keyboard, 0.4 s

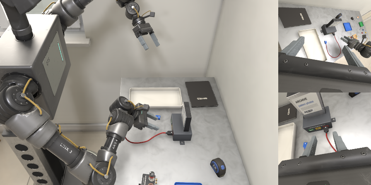R 71 920 733, 76 64 9, 5 8 -100, 46. L 61 720 1087, 49 62 -61, -53 -35 -78, 110. Camera 1039, 0 70 72, 100 1 0

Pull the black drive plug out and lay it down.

R> f17 w2 k3 e3 j3
